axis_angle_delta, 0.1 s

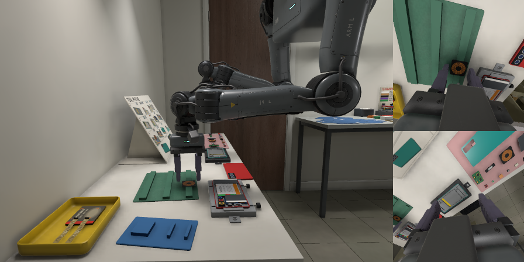R 329 -250 163, 0 -1 -100, -50 -87 1, 94. L 406 141 35, 0 0 -100, -100 -5 0, 47. Base. Camera 377 775 273, 0 -99 -17, -100 0 -3

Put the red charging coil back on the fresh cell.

right position: 0.0 0.0 0.0
left position: 0.0 0.1 -0.2
base: 0.0 0.0 0.0
